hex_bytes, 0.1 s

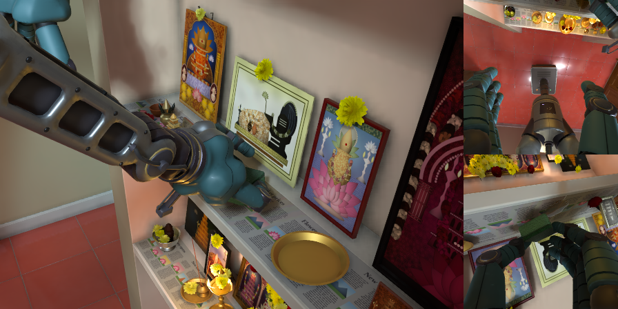R 29 527 803, 44 58 68, -63 -34 70, 44, tips 0 -38 232, 37 37 235, 0 34 234, -37 34 234. L -336 350 810, 0 100 0, 62 0 -79, 202, tips 0 120 232, 37 -117 234, 0 -117 234, -37 -117 234. Camera 592, 0 51 86, 100 0 0

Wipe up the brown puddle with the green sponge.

8188238287CF8247DEC86800800800800800800800800800800800800800800800800800800000800800800800800800800800800800800800
